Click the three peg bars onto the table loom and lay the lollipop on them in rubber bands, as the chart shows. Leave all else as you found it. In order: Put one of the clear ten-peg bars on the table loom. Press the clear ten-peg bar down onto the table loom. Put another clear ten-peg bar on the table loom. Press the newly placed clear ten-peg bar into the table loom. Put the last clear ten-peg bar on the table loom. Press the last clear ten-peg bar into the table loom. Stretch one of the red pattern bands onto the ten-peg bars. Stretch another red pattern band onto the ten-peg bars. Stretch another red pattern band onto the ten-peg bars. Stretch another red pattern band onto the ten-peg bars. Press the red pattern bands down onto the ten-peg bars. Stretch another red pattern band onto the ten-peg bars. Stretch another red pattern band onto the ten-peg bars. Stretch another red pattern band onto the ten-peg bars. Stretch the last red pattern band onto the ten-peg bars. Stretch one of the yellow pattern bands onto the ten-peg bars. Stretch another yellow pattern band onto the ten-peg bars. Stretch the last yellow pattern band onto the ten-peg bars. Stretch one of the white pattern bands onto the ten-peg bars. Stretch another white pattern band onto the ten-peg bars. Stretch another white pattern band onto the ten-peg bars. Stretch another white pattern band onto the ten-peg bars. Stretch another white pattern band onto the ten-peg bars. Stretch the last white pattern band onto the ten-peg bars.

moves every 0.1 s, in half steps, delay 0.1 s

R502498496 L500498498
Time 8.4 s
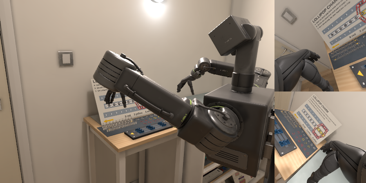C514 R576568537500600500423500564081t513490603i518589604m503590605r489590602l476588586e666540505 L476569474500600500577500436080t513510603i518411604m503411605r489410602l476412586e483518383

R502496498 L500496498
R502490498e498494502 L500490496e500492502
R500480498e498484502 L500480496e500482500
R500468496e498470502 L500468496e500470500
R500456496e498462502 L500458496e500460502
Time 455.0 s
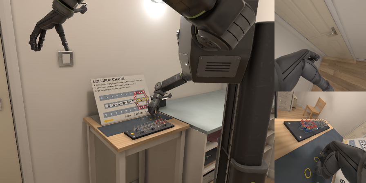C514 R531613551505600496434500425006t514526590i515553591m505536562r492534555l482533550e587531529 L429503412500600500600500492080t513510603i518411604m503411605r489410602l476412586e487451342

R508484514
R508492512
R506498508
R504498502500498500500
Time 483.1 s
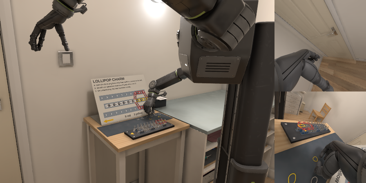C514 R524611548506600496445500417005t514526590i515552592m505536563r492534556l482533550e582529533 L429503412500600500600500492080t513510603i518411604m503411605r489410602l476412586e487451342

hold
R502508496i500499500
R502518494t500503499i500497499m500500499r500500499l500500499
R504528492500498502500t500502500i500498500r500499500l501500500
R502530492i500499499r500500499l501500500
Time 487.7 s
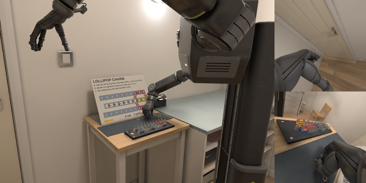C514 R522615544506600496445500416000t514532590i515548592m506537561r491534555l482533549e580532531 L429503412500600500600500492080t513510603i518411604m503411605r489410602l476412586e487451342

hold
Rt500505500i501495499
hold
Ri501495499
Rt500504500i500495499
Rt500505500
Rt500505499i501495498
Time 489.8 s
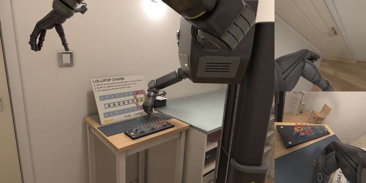C514 R522609544506600496445500416000t514536591i516543592m506537553r492534549l482534544e583529532 L429503412500600500600500492080t513510603i518411604m503411605r489410602l476412586e487451342

Ri501498498m500500504r500500502l500500502
Rr500500503l500499503
hold
Rr500500501
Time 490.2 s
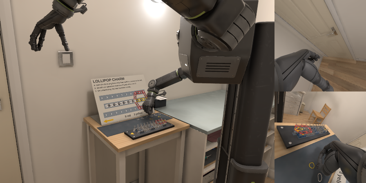C514 R522609544506600496445500416000t514536591i517544592m506537557r492535551l482534546e584528532 L429503412500600500600500492080t513510603i518411604m503411605r489410602l476412586e487451342

hold
Rt500502498l501500500
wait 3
R508504508i501498499
R512508518t500498499i500501499m500499502r500500501l500500501
R516510522t500493500i499507500m499499504r500500502
R514510520t500489500i498510500m499500505l500499503
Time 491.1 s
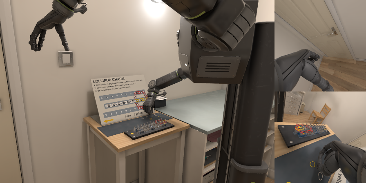C514 R523610545506600496445500416000t514535590i517544591m506537557r492535551l482533547e583529532 L429503412500600500600500492080t513510603i518411604m503411605r489410602l476412586e487451342

R512506512t500491501r500500502
R506502506m500500502r500500502
Rt500499500i499501500l500500501
hold
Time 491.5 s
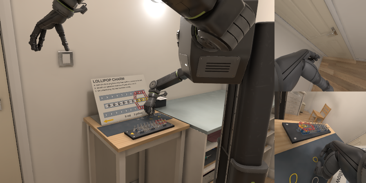C514 R525611548506600496445500416008t514525590i516554591m505537562r492535554l482532549e582530532 L429503412500600500600500492080t513510603i518411604m503411605r489410602l476412586e487451342

Rr500499501
hold
Rt501501500
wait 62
R502508496t500503500i500496500
R502518494
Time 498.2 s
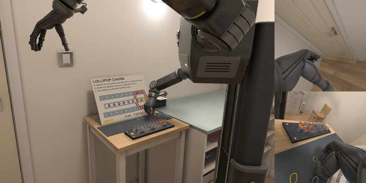C514 R524611548506600496445500416006t515526590i515554591m505536563r492534555l482533550e582530532 L429503412500600500600500492080t513510603i518411604m503411605r489410602l476412586e487451342

R502526492t500503500
R502528492t500498500i500501500
R502526492t500501499i500498499m500500499r500500499l500500499
R502522496t500499500i500499500m500501500r499500500l501500500
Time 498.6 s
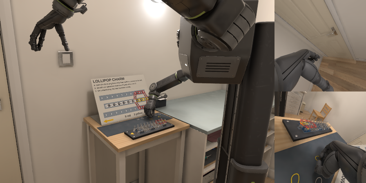C514 R525616547506600496445500416003t515528590i515551592m505536562r492534555l482533550e581532531 L429503412500600500600500492080t513510603i518411604m503411605r489410602l476412586e487451342

Ri500499500r500501500e490504500
Rt500503499i500497499m500500499r500500499l500501499
R502500498t500500501i500501500m500500501r500500501l500500501
Rt500503499i500497499m500500499r500500499l500500499
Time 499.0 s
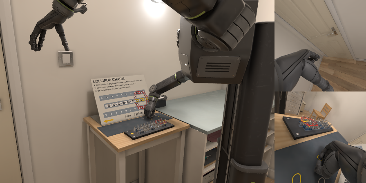C514 R525618547506600496445500416002t515528590i515550591m505537562r492534555l482533549e579533531 L429503412500600500600500492080t513510603i518411604m503411605r489410602l476412586e487451342

Rt500500501i500500501m500500501r500500501l500500501
Rt500501500i500498500
Rt500503499i500497499m500500498r500500498l500501498
Rt500504498
Ri500497499m500500497l501500498
Ri500497499m500500497r500500498l501500498
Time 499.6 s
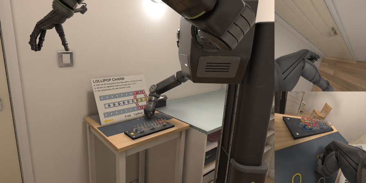C514 R525618547506600496445500416000t515532589i516546591m505537560r492534554l482534548e579533531 L429503412500600500600500492080t513510603i518411604m503411605r489410602l476412586e487451342

Rt500500502i500499502m500500503r500500502l500499503
Rt500502502i500497501
Rr500500503
Rt500504501l500500501
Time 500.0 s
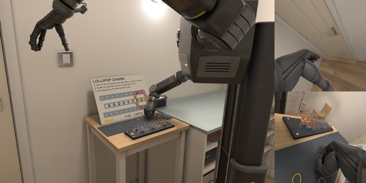C514 R525618547506600496445500416000t515534590i516544592m505536562r492534555l482533550e579533531 L429503412500600500600500492080t513510603i518411604m503411605r489410602l476412586e487451342

Rt500502499i500497499l501500499
R502496498t500504498i501495498m500500497r500500497l501500498
R502492498i501495497
R500486496l501500498
R498484492m500500497r500500498l500500498
